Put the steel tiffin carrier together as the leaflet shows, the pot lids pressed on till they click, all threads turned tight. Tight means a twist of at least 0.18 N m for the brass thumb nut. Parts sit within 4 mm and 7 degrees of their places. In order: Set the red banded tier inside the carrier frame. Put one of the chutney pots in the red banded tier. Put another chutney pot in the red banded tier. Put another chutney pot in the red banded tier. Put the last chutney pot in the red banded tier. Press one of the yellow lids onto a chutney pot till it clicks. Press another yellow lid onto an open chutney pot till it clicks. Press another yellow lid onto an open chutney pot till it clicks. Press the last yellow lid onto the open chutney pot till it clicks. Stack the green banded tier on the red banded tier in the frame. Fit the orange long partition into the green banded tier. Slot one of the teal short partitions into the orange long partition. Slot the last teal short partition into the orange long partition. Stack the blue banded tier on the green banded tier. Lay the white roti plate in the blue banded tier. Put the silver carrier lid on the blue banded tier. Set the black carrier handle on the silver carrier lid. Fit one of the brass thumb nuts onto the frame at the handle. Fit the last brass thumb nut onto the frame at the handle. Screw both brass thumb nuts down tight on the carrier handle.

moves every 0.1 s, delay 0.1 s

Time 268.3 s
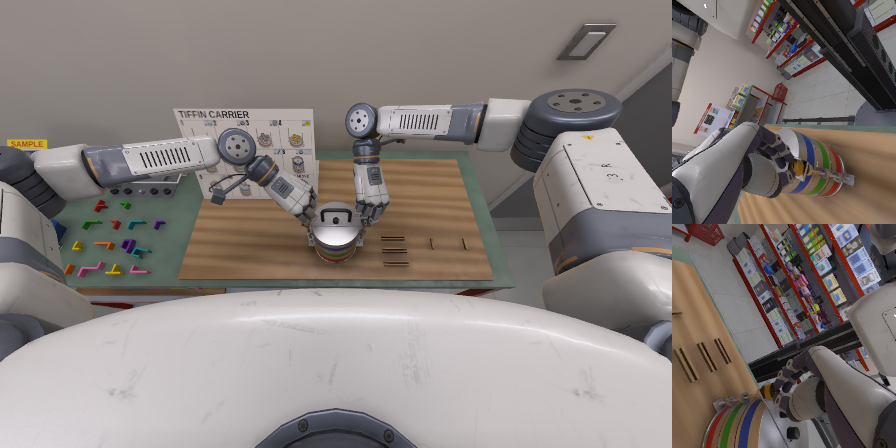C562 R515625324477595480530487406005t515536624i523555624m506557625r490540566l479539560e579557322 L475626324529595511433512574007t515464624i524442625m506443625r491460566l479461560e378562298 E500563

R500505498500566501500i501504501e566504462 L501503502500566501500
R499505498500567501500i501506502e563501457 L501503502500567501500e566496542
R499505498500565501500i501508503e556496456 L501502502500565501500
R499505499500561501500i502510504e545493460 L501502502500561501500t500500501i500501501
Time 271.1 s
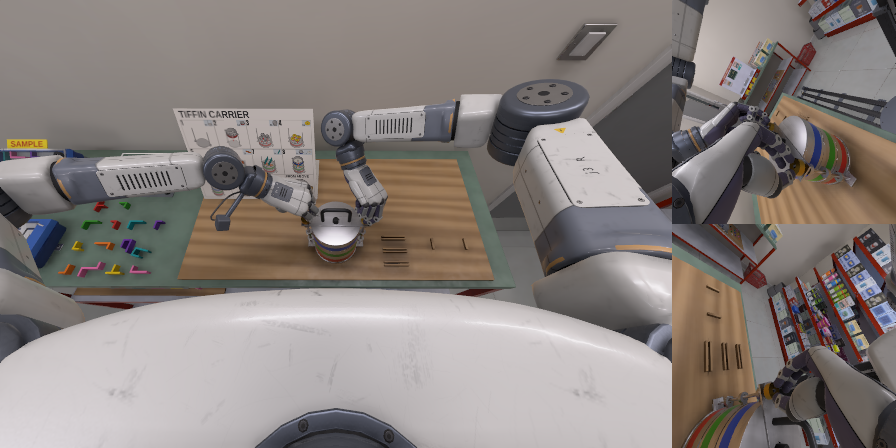C562 R515625323486595472564487425005t515536624i523556624m506557625r490540566l479539560e571556324 L475625324522595521410512542006t515464624i524443625m506443625r491460566l479461560e373561293 E500563

R501505500500556500500i500502501e552513481 L500505502499556500500
R501505500500563501500e562512473 L500505502500563500500i500499501
R501505499500566501500i501504502e567509465 L500504502500566500500
R500505499500567501500i501506503e566505459 L500504502500567501500
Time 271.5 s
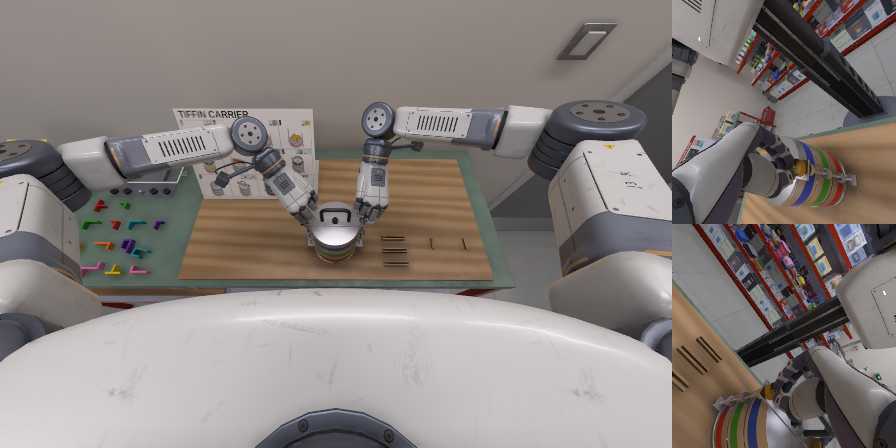C562 R514625324471595490493488401004t515536624i523553623m506557625r490540566l479539560e593559315 L476625323531595500465512593006t515464624i523444625m506443625r491460566l479461560e388564307 E500563

R500505498500567500500e561502455 L500505502500567501500e567495541
R500505499500564500500i502509503e552497456 L500504502500564501500i501498500e563491533
R499506499500560501500i502511503e542490461 L499504502500561501500e557491525
R499505500500549501500i502512504 L499504502500549501500i502498500e545491517
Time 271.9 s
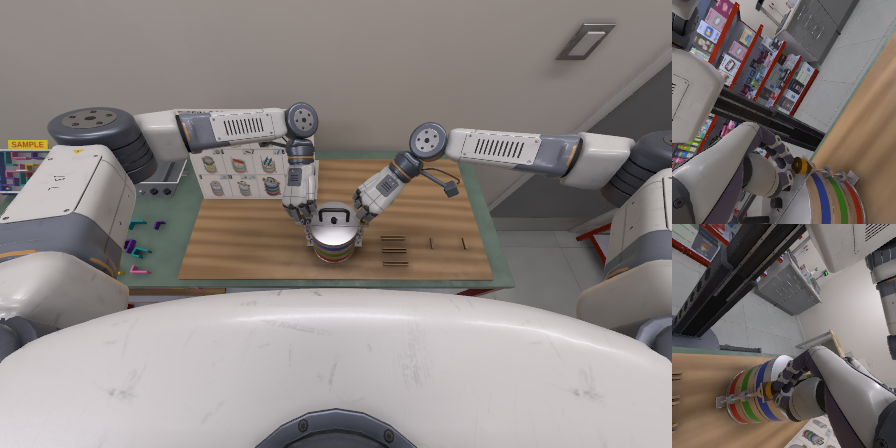C562 R515625324473595513428489432003t515536624i523552624m506557625r490540566l479539560e609559304 L476625323523595478538512592006t515464624i523443625m506443625r491460566l479461560e406562319 E500563

R498504501500538501500i502512504 L499503503500538501500i502499501e534485512
R497503502499530501500i502513504 L498502504500530500500e526484509
R496502502499520501500i502513504e506497493 L498501504500520500500e517488506
R497500503500501501500i503514504e503510495 L498499503500501500500
